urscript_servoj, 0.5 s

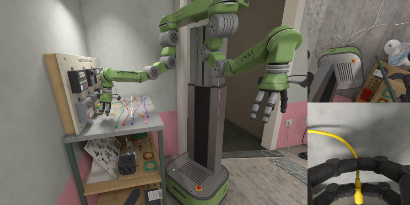R joints 4 7 51 42 27 -105 -30, 620 -261 896, 20 -12 -97, 51 86 0, 0, tips 18 -6 129, 18 3 130, -18 9 129, -18 -11 129. L joints 61 -42 88 69 114 155 -135, 240 479 983, 0 -1 -100, 99 -14 0, 126, tips 18 74 147, 18 -74 147, -18 -74 147, -18 74 147. Torso joints 767. Base. Camera 876 598 1199, -58 -76 -28, -78 62 -7
servoj([0.0682, 0.1195, 0.8829, 0.7337, 0.4742, -1.8386, -0.5270]) # right
rq_move(255) # right
set_thumb([0.018, -0.006, 0.129]) # right
set_index([0.018, 0.003, 0.130]) # right
set_middle([-0.018, 0.009, 0.129]) # right
set_ring([-0.018, -0.011, 0.129]) # right
servoj([1.0615, -0.7415, 1.5387, 1.2129, 1.9930, 2.7040, -2.3551]) # left
rq_move(0) # left
set_thumb([0.018, 0.074, 0.147]) # left
set_index([0.018, -0.074, 0.147]) # left
set_middle([-0.018, -0.074, 0.147]) # left
set_ring([-0.018, 0.074, 0.147]) # left
set_torso([0.767])
set_base([0.000, 0.000, 0.0000])

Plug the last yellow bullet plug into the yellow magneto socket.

servoj([0.0740, 0.1651, 0.8561, 0.7055, 0.4672, -1.8255, -0.5327]) # right
set_thumb([0.018, 0.011, 0.116]) # right
set_index([0.018, -0.024, 0.107]) # right
set_middle([-0.018, -0.016, 0.109]) # right
set_ring([-0.018, 0.014, 0.110]) # right
servoj([1.0602, -0.7405, 1.5382, 1.2122, 1.9924, 2.7041, -2.3539]) # left
set_base([0.000, 0.000, 0.0006])
